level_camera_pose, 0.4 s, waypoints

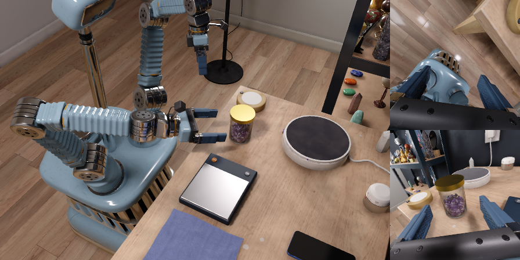R 71 788 817, 96 18 21, 21 0 -98, 94. L 29 799 1140, 7 98 -16, 7 -17 -98, 94. Camera 1743, 0 70 71, 100 -1 0
R518697454596518521521500402094 L507700535507598484507483402094

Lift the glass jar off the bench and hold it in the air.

R527701457
